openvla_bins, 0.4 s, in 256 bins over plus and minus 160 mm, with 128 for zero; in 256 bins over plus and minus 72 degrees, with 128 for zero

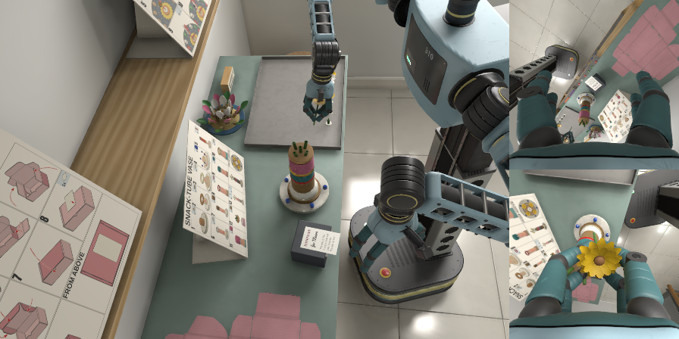R 196 -177 1387, -1 68 73, 100 4 -3, 1, tips 19 -5 132, 19 11 132, -19 7 131, -19 -7 130. L 262 147 858, 14 56 81, -88 45 -16, 112, tips 19 66 131, 19 -66 131, -19 -66 131, -19 66 131. Base. Camera 1362, -14 -56 -81

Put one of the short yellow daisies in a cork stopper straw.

107 151 74 123 135 142 0 128 128 128 128 128 128 128 128 128 128 128 128 128 128 128 128 128 128 255 128 128 128 128 128 128 128 128 128 128 128 128 128 128 128
